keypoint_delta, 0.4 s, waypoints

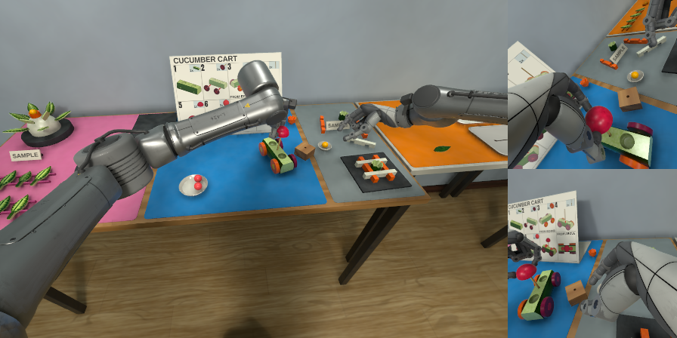R 282 419 583, -70 71 -6, -9 0 100, 17, tips 15 28 134, 17 74 135, 7 47 81, -11 44 71. L 80 430 603, 7 100 -1, -40 2 -91, 23, tips 15 -24 122, 17 -78 124, 7 -47 72, -11 -44 64. Base. Camera 556, 0 71 71, 100 0 0

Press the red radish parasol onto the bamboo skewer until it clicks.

R500500500500500505500500496t500500500i500500500r500500500 L500500500498500495502500505t499505501i500495501m500500502r500500502 B500500500
